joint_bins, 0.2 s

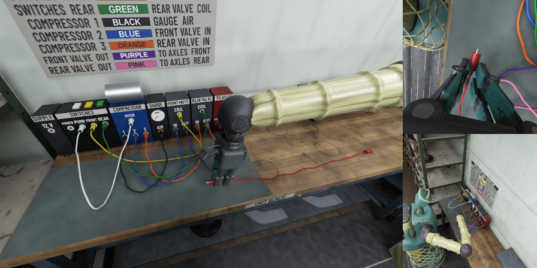R joints 122 47 73 140 -70 -74 -8, 453 -88 67, 0 8 -100, 100 9 0, 13. Torso joints 514. Head -4 39. Camera 136 -6 499, 78 -5 -62, -7 -100 0

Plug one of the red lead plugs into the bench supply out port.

130 105 134 124 135 135 150 0 128 128 128
